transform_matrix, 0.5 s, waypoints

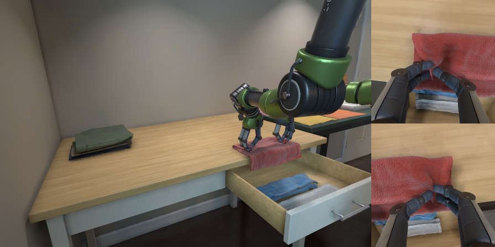R 539 -129 841, 7 -7 -100, -1 -100 7, 2, tips 0 -9 142, 12 9 144, -12 12 145. L 540 61 841, 7 7 -100, 0 -100 -7, 0, tips 0 7 142, 12 -9 145, -12 -10 145. Base. Camera -130 625 1184, 89 -37 -26, -39 -92 -5
right matrix: 0.998 -0.008 0.069 0.539 -0.003 -0.998 -0.070 -0.129 0.069 0.069 -0.995 0.841; gripper: 0.002; thumb: 0.000 -0.009 0.142; index: 0.012 0.009 0.144; middle: -0.012 0.012 0.145
left matrix: 0.997 -0.002 0.075 0.540 -0.007 -0.998 0.066 0.061 0.074 -0.066 -0.995 0.841; gripper: 0.000; thumb: 0.000 0.007 0.142; index: 0.012 -0.009 0.145; middle: -0.012 -0.010 0.145
base: 0.000 0.000 0.000

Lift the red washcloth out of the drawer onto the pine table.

right matrix: 0.999 0.008 0.033 0.540 0.006 -0.998 0.057 -0.138 0.033 -0.057 -0.998 0.839; gripper: 0.021; thumb: 0.000 -0.021 0.146; index: 0.012 0.020 0.147; middle: -0.012 0.019 0.147
left matrix: 0.999 0.004 0.037 0.539 0.007 -0.998 -0.058 0.070 0.037 0.058 -0.998 0.839; gripper: 0.021; thumb: 0.000 0.021 0.146; index: 0.012 -0.019 0.147; middle: -0.012 -0.020 0.147
